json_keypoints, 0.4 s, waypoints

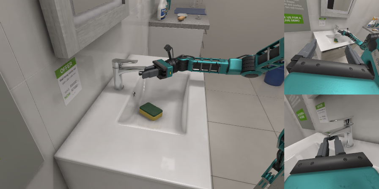R 363 -649 899, 100 -7 0, -7 -100 0, 22. L 311 64 1191, 26 -93 -26, -96 -28 1, 94. Camera 729 -57 1275, -43 -70 -57, -85 52 0
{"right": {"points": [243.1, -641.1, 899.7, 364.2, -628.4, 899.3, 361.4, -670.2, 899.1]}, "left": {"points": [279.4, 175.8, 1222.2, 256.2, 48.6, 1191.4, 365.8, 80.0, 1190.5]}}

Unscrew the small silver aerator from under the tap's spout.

{"right": {"points": [253.3, -602.2, 899.7, 368.6, -636.9, 899.2, 361.3, -655.5, 899.3]}, "left": {"points": [280.0, 175.7, 1222.1, 256.9, 48.5, 1191.4, 366.5, 79.9, 1190.4]}}
